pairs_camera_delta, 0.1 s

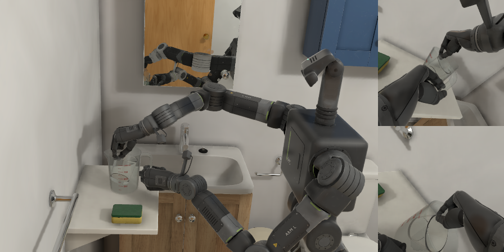R -252 108 1482, -40 79 46, -89 -22 -40, 0, tips 15 41 124, 17 52 125, 6 45 63, -10 43 56, -22 41 51. L -137 153 1520, -26 -15 96, 96 1 26, 4, tips 15 -37 124, 19 -56 126, 5 -57 125, -12 -55 121, -28 -52 109. Camera 808, 6 -92 -38

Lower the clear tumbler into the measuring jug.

R: position x=-1 y=+15 z=+6 rotation rx=-0.7 ry=-0.6 rz=+1.2 grip=+1 thumb thumb_x=+7 thumb_y=+35 thumb_z=-19 index index_x=+6 index_y=-29 index_z=-17 middle middle_x=+0 middle_y=+0 middle_z=+0 ring ring_x=+0 ring_y=-1 ring_z=+0 little little_x=+0 little_y=+0 little_z=+0 | L: position x=+0 y=+1 z=+0 rotation rx=+0.0 ry=+0.0 rz=-0.2 grip=-4 thumb thumb_x=+3 thumb_y=-28 thumb_z=-13 index index_x=+0 index_y=+17 index_z=-7 middle middle_x=+0 middle_y=+7 middle_z=-3 ring ring_x=+1 ring_y=+5 ring_z=-2 little little_x=+0 little_y=-1 little_z=+0
